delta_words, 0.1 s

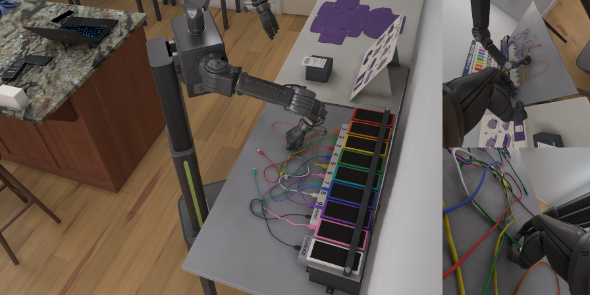R 164 1371 1306, -5 99 13, -93 0 -37, 2, tips 15 28 91, 16 48 92, 6 37 53, -8 35 48, -18 34 43. L 112 1054 1706, 35 94 2, -5 0 100, 15, tips 14 -20 91, 14 -59 92, 6 -37 62, -8 -34 56, -17 -33 50. Base. Camera 1370, -8 71 70, 99 11 0

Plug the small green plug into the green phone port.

R left 6 up 6 away 18 cw 1 close 2t503524483i505477481m500501499r499501499l500500500 L right 0 tipaway 0 close 1t500500500i500500500m500500500r500500499l500500499 B500500500
